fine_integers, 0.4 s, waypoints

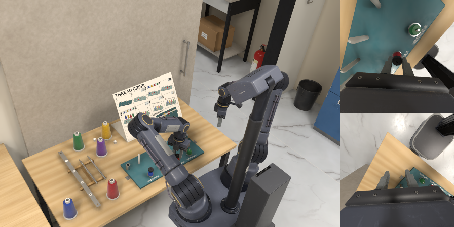R 386 -333 181, 0 0 -100, -65 76 0, 44. L 403 -49 65, 0 0 -100, -90 -44 0, 27. Base. Camera -525 847 1436, 58 -51 -64, -62 -78 7
38628,-33256,18067,10805,-29479,-4,4377,40258,-4861,6548,26683,-16574,-3,2687,0,0,0

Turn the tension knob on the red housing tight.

38632,-33244,18064,10803,-29474,6,4377,40243,-4846,6574,26567,-16761,-38,4274,-4,1,0
